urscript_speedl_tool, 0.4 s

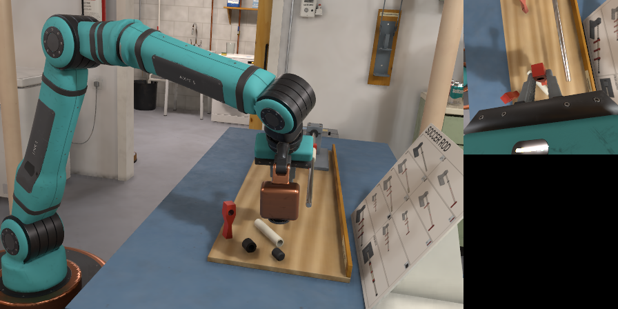R 129 316 898, 12 82 56, 99 -4 -15, 22. Camera 1264, 2 29 96, 100 -6 0

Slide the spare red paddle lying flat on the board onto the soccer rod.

speedl(in_tool([-0.115, 0.112, 0.002, 0.00, 0.42, 0.12]), a=5)
rq_move(255)
